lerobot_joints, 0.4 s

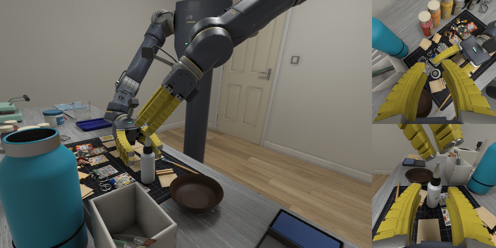R joints 33 12 -44 68 101 -26 119, 731 49 69, 58 79 -22, 81 -59 1, 59. L joints 95 21 -131 76 141 -23 147, 747 57 162, 29 -54 -79, -88 -47 0, 36. Camera 1109 275 301, -91 -28 -31, -32 95 6
{"right_j1.pos": 33.1, "right_j2.pos": 12.1, "right_j3.pos": -43.6, "right_j4.pos": 67.7, "right_j5.pos": 100.8, "right_j6.pos": -26.0, "right_j7.pos": 119.3, "right_grip.pos": 54, "left_j1.pos": 95.3, "left_j2.pos": 21.0, "left_j3.pos": -130.5, "left_j4.pos": 75.6, "left_j5.pos": 140.8, "left_j6.pos": -22.7, "left_j7.pos": 147.3, "left_grip.pos": 32}

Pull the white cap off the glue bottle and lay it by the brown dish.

{"right_j1.pos": 34.7, "right_j2.pos": 7.1, "right_j3.pos": -41.4, "right_j4.pos": 59.8, "right_j5.pos": 103.9, "right_j6.pos": -27.7, "right_j7.pos": 112.9, "right_grip.pos": 25, "left_j1.pos": 90.3, "left_j2.pos": 20.4, "left_j3.pos": -127.5, "left_j4.pos": 72.0, "left_j5.pos": 137.0, "left_j6.pos": -23.0, "left_j7.pos": 147.9, "left_grip.pos": 31}
